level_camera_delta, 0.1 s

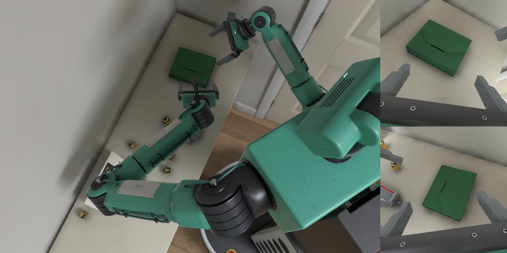R 94 1257 700, -71 69 -15, -20 0 98, 110. L 26 1298 564, -3 67 74, 100 0 4, 110. Base. Camera 1419, 0 95 30, 100 0 0

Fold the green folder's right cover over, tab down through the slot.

R500500500500500500501 L505493496501488500499
